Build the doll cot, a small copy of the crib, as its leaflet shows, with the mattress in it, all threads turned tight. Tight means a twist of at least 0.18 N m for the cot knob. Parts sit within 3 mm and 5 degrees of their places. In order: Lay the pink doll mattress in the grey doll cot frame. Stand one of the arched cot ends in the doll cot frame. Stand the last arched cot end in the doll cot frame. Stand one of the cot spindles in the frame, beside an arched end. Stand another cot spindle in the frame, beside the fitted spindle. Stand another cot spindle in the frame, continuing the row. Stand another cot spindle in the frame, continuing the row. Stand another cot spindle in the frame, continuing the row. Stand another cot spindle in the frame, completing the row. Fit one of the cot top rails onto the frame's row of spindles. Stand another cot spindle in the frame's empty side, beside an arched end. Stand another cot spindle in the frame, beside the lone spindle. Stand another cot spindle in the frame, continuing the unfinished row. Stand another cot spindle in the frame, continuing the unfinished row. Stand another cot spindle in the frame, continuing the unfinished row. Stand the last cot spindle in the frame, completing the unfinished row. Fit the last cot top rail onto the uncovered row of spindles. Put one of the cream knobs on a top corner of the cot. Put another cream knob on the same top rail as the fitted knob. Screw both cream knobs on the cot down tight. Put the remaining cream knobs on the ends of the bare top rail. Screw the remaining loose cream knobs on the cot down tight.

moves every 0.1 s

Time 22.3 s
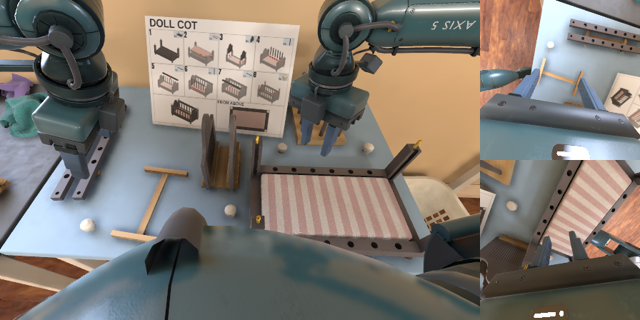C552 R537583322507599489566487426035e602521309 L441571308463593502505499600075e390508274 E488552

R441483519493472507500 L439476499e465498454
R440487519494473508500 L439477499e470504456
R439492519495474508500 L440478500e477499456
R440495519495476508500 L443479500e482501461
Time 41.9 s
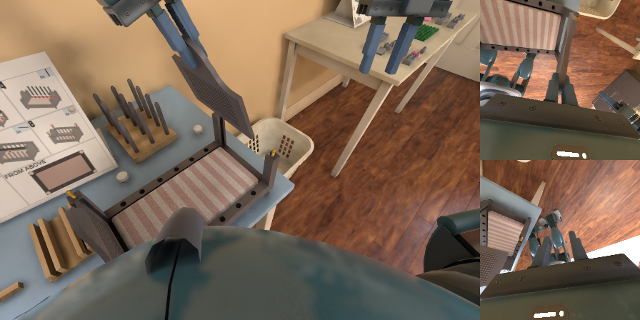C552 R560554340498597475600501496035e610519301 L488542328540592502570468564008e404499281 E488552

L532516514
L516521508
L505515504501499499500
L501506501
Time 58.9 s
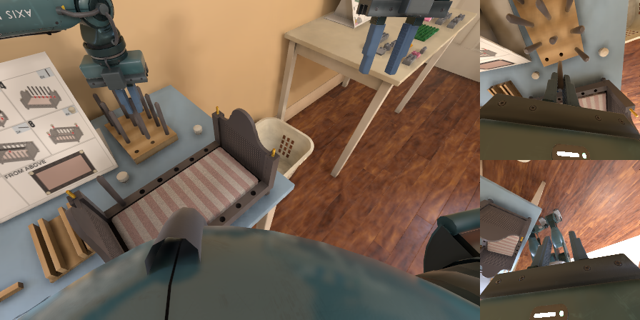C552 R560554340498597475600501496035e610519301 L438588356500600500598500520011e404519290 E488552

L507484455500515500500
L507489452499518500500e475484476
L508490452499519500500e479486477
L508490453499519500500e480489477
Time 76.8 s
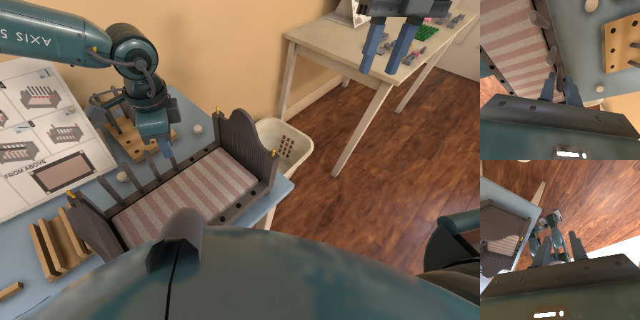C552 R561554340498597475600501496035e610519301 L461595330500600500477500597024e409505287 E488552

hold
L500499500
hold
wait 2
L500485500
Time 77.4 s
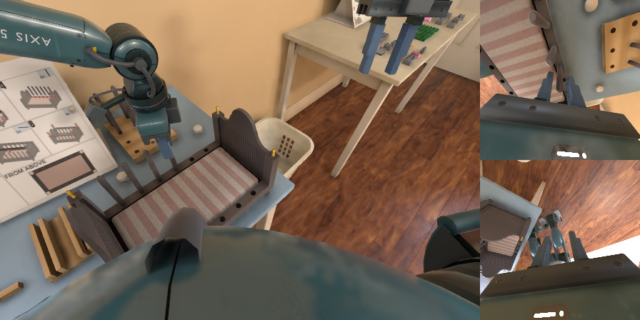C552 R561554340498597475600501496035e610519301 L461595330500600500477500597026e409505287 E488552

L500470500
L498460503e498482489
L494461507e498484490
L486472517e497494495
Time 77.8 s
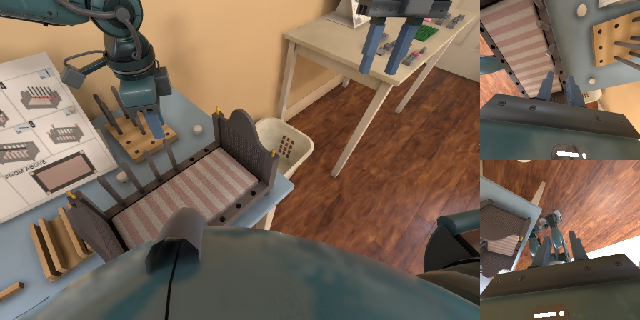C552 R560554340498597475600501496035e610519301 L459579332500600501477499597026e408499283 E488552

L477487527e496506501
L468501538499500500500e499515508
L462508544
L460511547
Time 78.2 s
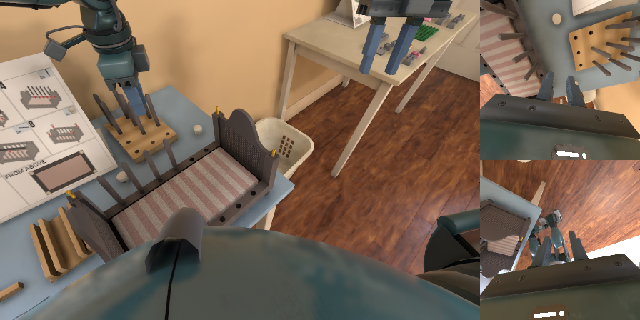C552 R561554340498597475600501496035e610519301 L446579348500600499477501597026e407504286 E488552

L461511546
L463511544
L467513539
L477517527
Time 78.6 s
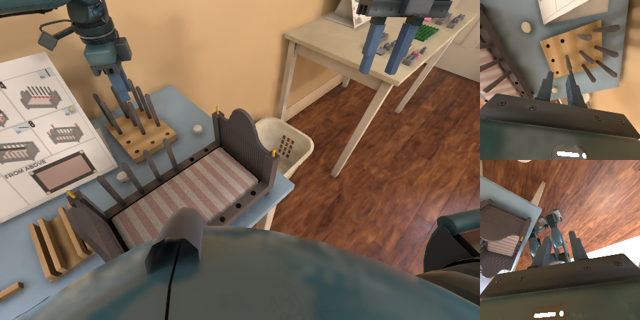C552 R560554340498597475600501496035e610519301 L431584366500600499477501597026e412516293 E488552

L488521515
L496515507
hold
hold
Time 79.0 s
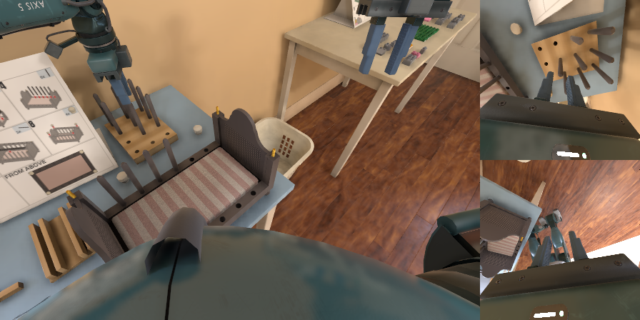C552 R560554340498597475600501496035e610519301 L429589369500600500477500597026e414522296 E488552

L500500500500500500500
hold
hold
hold
L500512501
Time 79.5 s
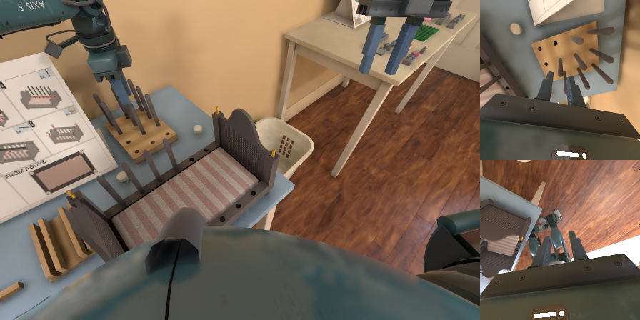C552 R560554340498597475600501496035e610519301 L429589369500600500477500597026e414522296 E488552

L499524501
L499529501
L500525501
L500516500
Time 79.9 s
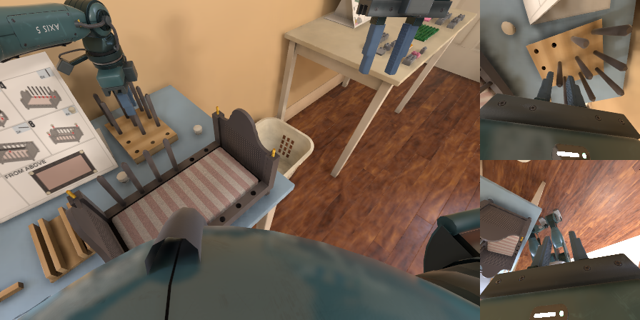C552 R560554340498597475600501496035e610519301 L429599369500600500477500597026e415528297 E488552

hold
hold
L500500500500499500474
hold
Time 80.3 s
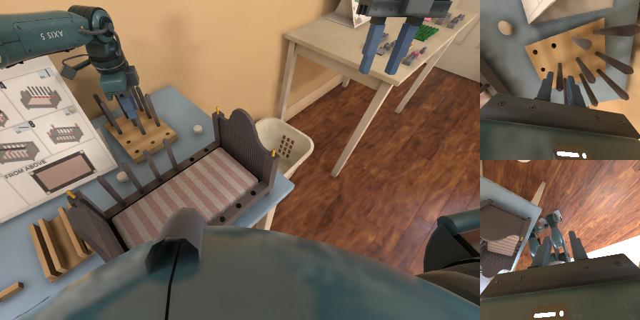C552 R560554340498597475600501496035e610519301 L429601369500600500477500597023e415529297 E488552

hold
hold
hold
hold
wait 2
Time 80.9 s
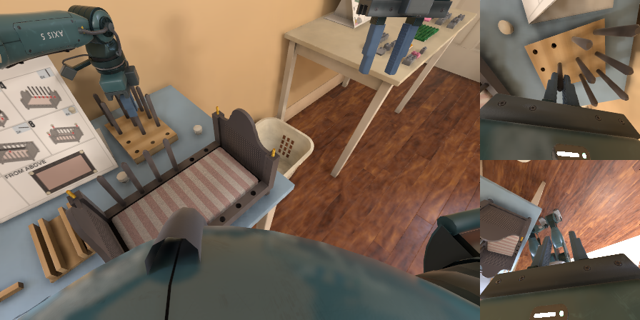C552 R560554340498597475600501496035e610519301 L429601369500600500476500597011e415529297 E488552

L500486500
L501472499
L506465495e498475496
L515468489
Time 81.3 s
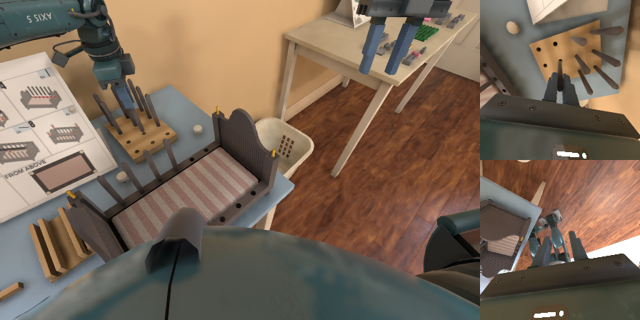C552 R561554340498597475600501496035e610519301 L430591368500600500476500597011e414523296 E488552

L528476480
L539484471
L546488465
L549488463
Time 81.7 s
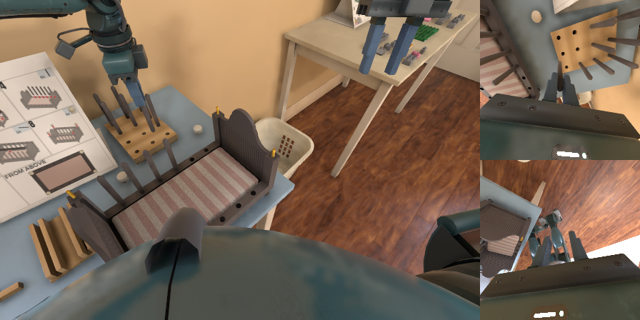C552 R561554340498597475600501496035e610519301 L444583357500600500476500597011e411511291 E488552

L549488463
L547490465500501500500
L541496469e513484498
L534504475e514489501
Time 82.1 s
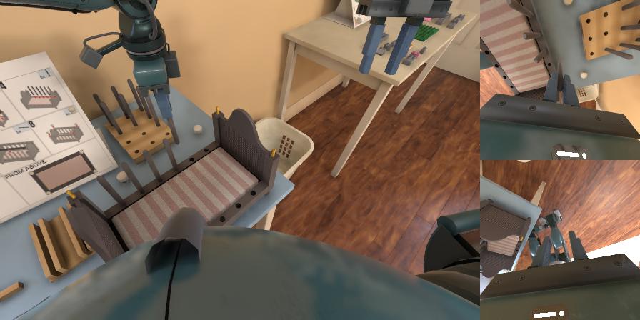C552 R560554340498597475600501496035e610519301 L464580342499600501477499597011e415503289 E488552

L522514484
L512520492
L504515497
L501506499
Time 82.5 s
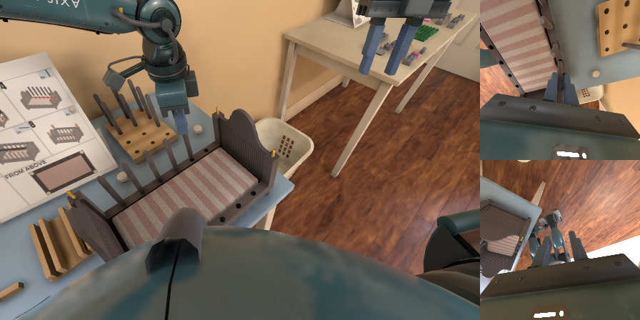C552 R560554340498597475600501496035e610519301 L470586337500600500477500597011e418504290 E488552

hold
hold
hold
L499505501
L499510501
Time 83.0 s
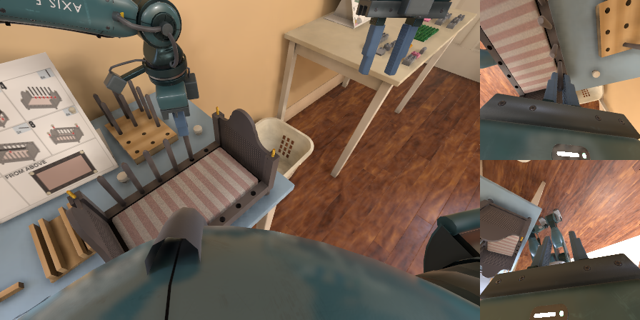C552 R560554340498597475600501496035e610519301 L470587337500600500477500597011e417504291 E488552

L500514500
L500514500
L500515500
L500515500
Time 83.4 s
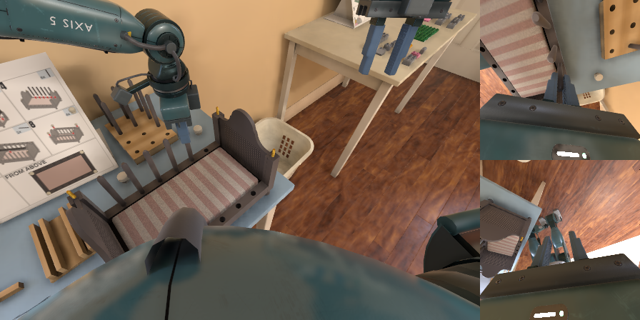C552 R560554340498597475600501496035e610519301 L470594337500600500477500597011e418507292 E488552

L500509500
L500503500
hold
hold
L500503500500500500515
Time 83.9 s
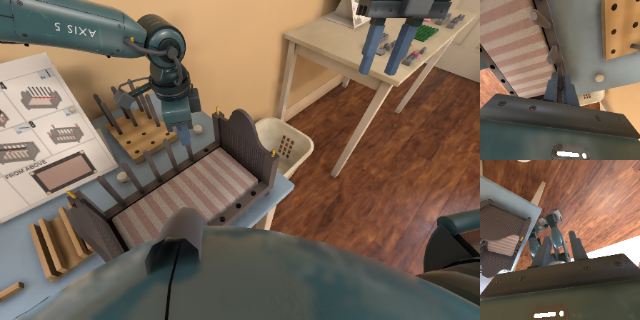C552 R560554340498597475600501496035e610519301 L470595338500600500477500597012e418508293 E488552

hold
L500501500
hold
hold
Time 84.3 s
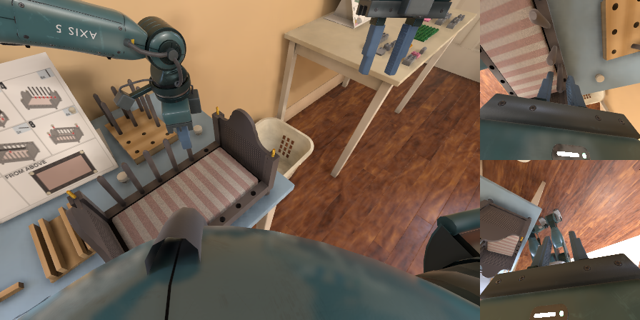C552 R561554340498597475600501496035e610519301 L470595337500600500477500597026e418508293 E488552

hold
hold
hold
L500484500
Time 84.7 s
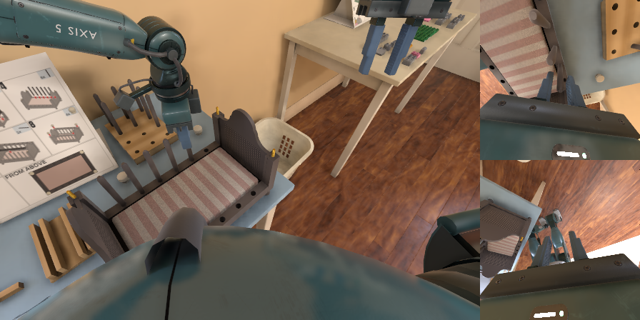C552 R560554340498597475600501496035e610519301 L470595337500600500477500597026e418508293 E488552

L499469501
L497459504500499500500
L493461508500497499500
L485474519502494497500e494492493
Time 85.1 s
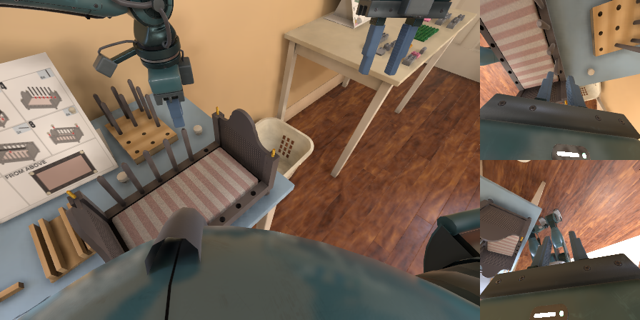C552 R560554340498597475600501496035e610519301 L468580339500600500475500597026e416503289 E488552

L476491530503490496500
L471504537504487495500
L469511540504484494500
L469513540505483493500
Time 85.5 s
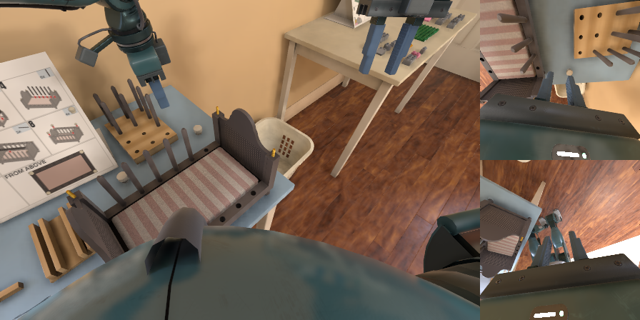C552 R561554340498597475600501496035e610519301 L456580356508599507455497589026e412507290 E488552

L470513540505482492500
L468513541504482491500
L468513541504484492500
L472513535503488494500
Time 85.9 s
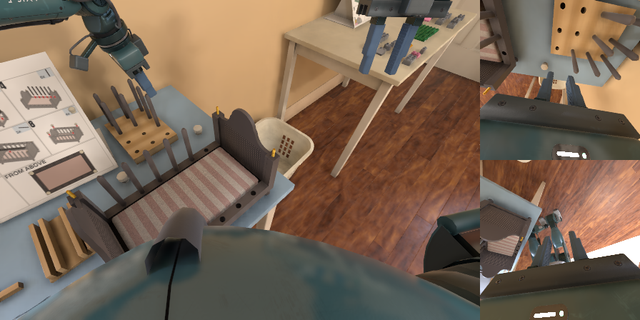C552 R560554340498597475600501496035e610519301 L444585371516598515436499577026e411518293 E488552

L480511526502492496500
L489507514
L497503505
hold
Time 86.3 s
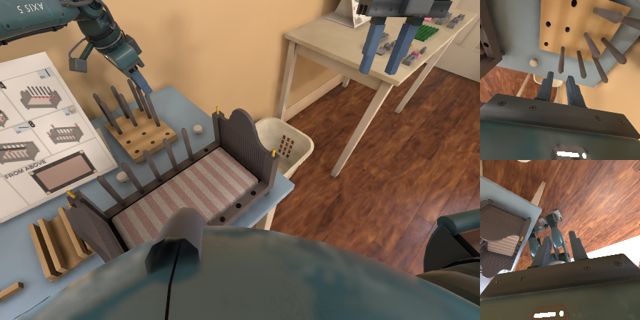C552 R561554340498597475600501496035e610519301 L438588378519597517431501572026e413524296 E488552

hold
hold
L500512501
L500524501501500500500
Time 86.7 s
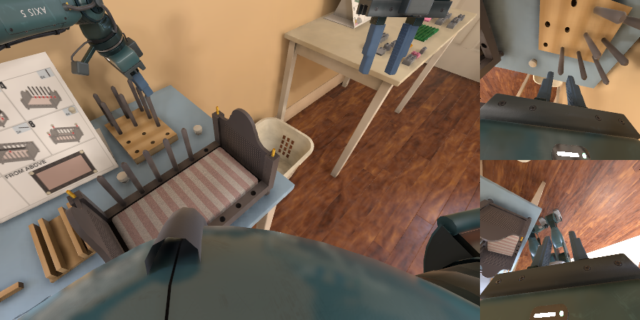C552 R560554340498597475600501496035e610519301 L439592378519597518431500573026e413525296 E488552

L501531500
L500526500
L500516500
hold
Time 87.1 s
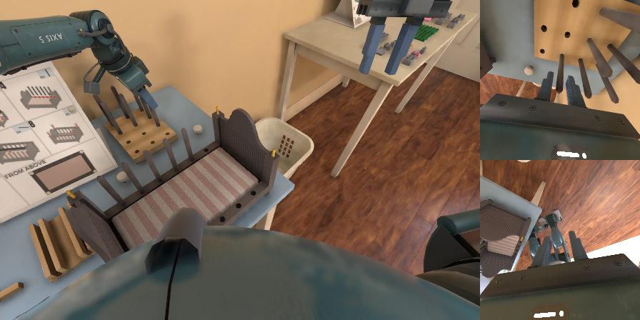C552 R561554340498597475600501496035e610519301 L439600378519597518431500573026e413530296 E488552

L500500500
L500500500500500500474
hold
hold
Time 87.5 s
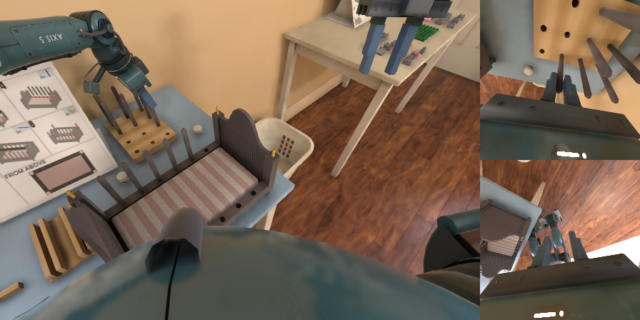C552 R560554340498597475600501496035e610519301 L439601378519597518431500573012e413530296 E488552

hold
hold
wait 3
L500486500
L501472499
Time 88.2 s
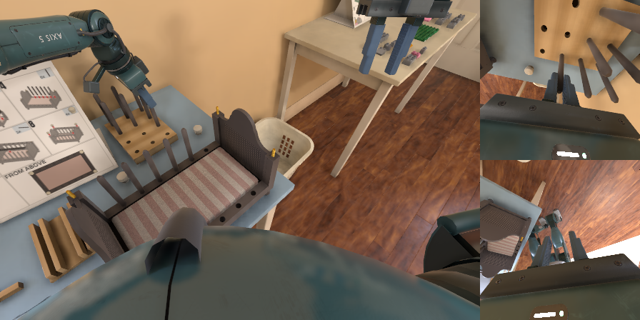C552 R560554340498597475600501496035e610519301 L439600378519597518431500573011e413529296 E488552

L507465495e498474495
L515468489
L528476479
L539484469
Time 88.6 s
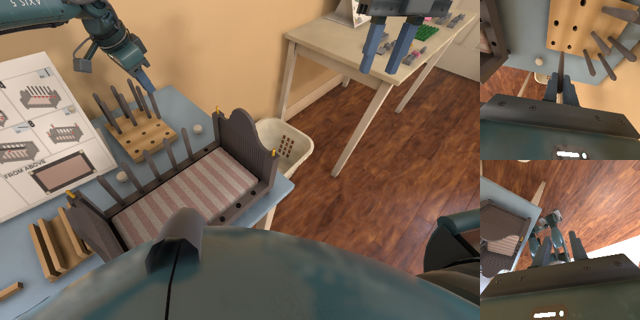C552 R561554340498597475600501496035e610518301 L445585374519597518431499572011e411518293 E488552

L545489464
L547489463
L549489462
L547490463499500500500
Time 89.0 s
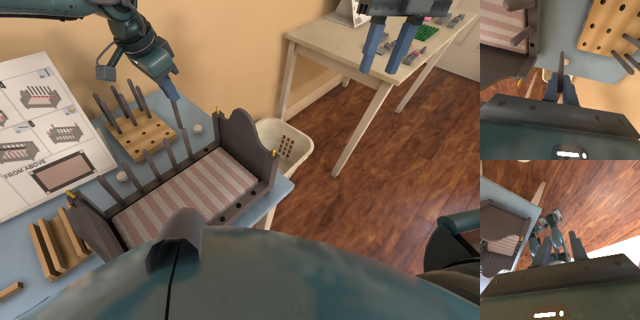C552 R561554340498597475600501496035e610519301 L464581358518597518431499572011e412506289 E488552

L541496468
L534504474e515486500
L521514484e512495503
L511520491
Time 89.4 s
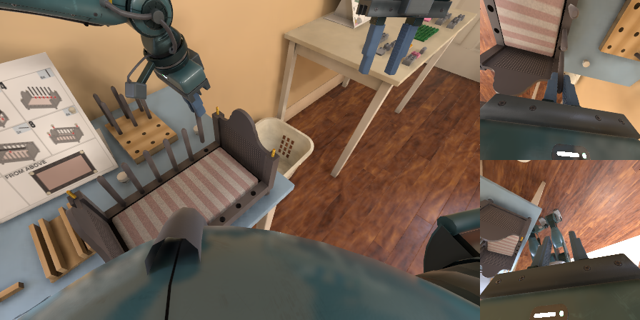C552 R560554340498597475600501496035e610519301 L478581347518597518431500572011e417501289 E488552

L504515497
L501505499
hold
hold
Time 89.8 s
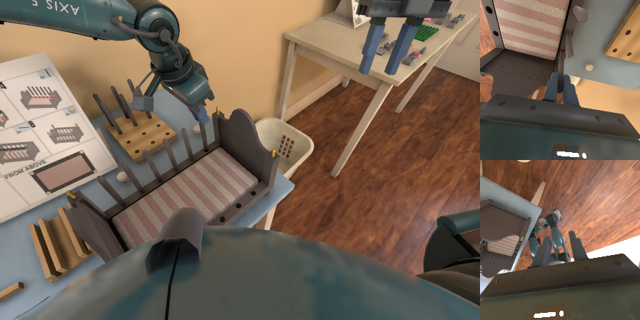C552 R560554340498597475600501496035e610519301 L479586346518597517431500572011e418502290 E488552

hold
L499505501
L499510502501500500500
L499513502
L500513500
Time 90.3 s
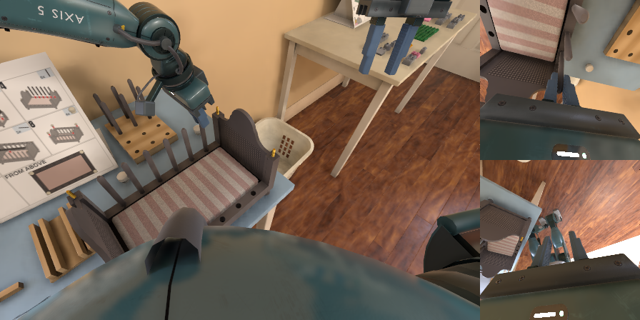C552 R561554340498597475600501496035e610519301 L479589346519597518431500572011e418504291 E488552

L500515500
L500514500
L500509500
hold
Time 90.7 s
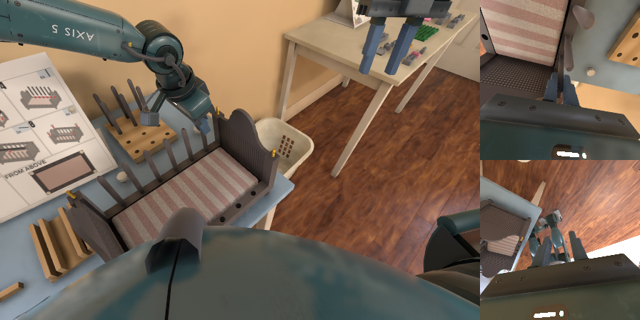C552 R560554340498597475600501496035e610519301 L479594346518597518431500572011e419506292 E488552

hold
L500501500500500500515
hold
hold
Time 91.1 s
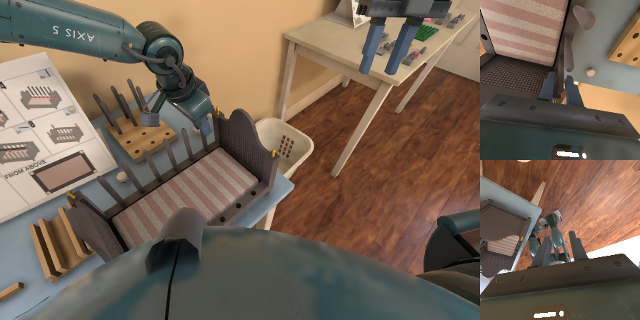C552 R560554340498597475600501496035e610519301 L479595346518597518431500572026e419506292 E488552

hold
hold
hold
E508499
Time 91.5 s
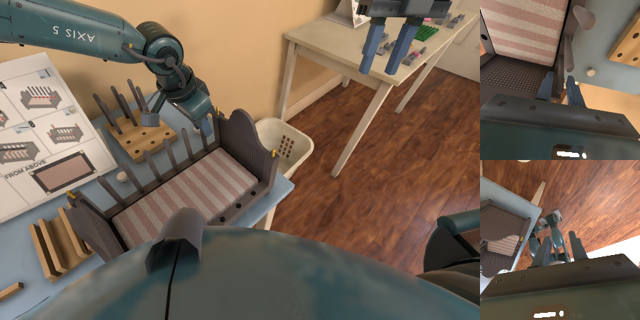C552 R561554340498597475600501496035e610519301 L479595346518597518431500572026e419506292 E488552

E531495
E564490
E597486
E621482
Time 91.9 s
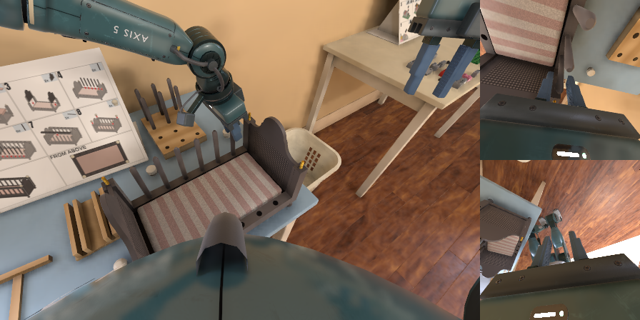C550 R582555325493597476597501475035e622519276 L504595347522597514448500585026e433507307 E500550

E630481
E622482
E598486
L500500501 E562491
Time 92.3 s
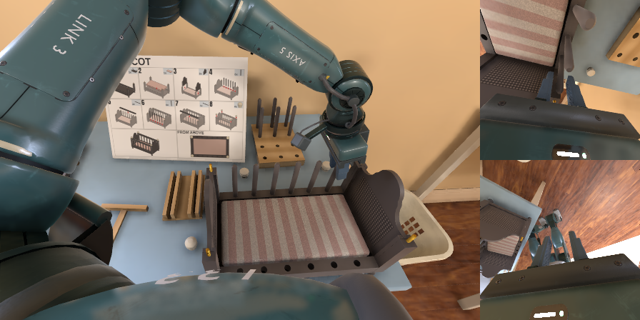C546 R615556277483597482575501434035e629521215 L556597332526597502492500600026e475508328 E527546

hold
hold
hold
hold
